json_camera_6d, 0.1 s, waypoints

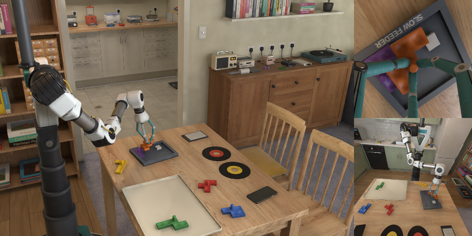R -170 136 2089, 20 85 48, 85 10 -52, 10, tips 0 -12 199, 8 7 199, -10 6 199. Base. Camera 1802, 0 -91 -41
{"arm": {"position": [-0.170, 0.136, 2.089], "rotation": [0.490, -0.512, 0.705, 0.849, 0.096, -0.520], "gripper": 0.010, "thumb": [0.000, -0.012, 0.199], "index": [0.008, 0.007, 0.199], "middle": [-0.010, 0.006, 0.199]}, "base": [0.000, 0.000, 0.000]}

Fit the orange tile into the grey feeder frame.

{"arm": {"position": [-0.170, 0.141, 2.092], "rotation": [0.475, -0.492, 0.729, 0.864, 0.105, -0.492], "gripper": 0.000, "thumb": [-0.001, 0.002, 0.194], "index": [-0.008, -0.003, 0.192], "middle": [0.007, -0.004, 0.192]}, "base": [0.000, 0.000, 0.000]}
